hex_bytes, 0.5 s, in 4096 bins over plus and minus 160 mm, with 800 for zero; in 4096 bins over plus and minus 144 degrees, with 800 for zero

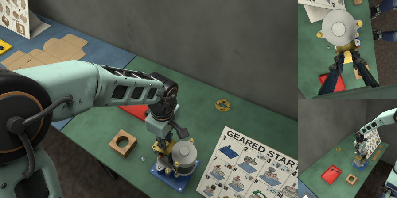R -10 679 333, 1 100 -1, -58 0 -82, 23. Base. Camera 1719, -8 79 61, 100 10 0

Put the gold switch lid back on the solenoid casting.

7FE801858800800800E6B800800800
